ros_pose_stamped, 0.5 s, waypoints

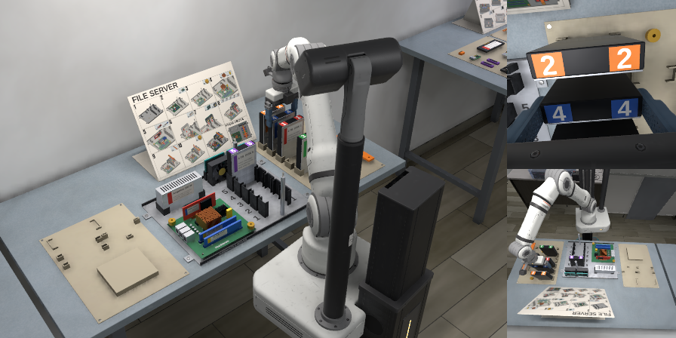R 565 -363 134, 0 0 -100, -13 -99 0, 101. Base. Camera -610 945 1208, 57 -57 -59, -71 -70 -1
pose: {position: {x: 0.5653, y: -0.3626, z: 0.1339}, orientation: {x: -0.998, y: 0.064, z: 0.000, w: 0.001}}
gripper: {position: 0.1015}
base: {forward: 0.0000, left: 0.0000, turn_left: 0.000}

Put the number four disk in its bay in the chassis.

pose: {position: {x: 0.5653, y: -0.3613, z: 0.1672}, orientation: {x: -0.998, y: 0.064, z: -0.001, w: 0.000}}
gripper: {position: 0.0913}
base: {forward: 0.0001, left: 0.0000, turn_left: 0.000}
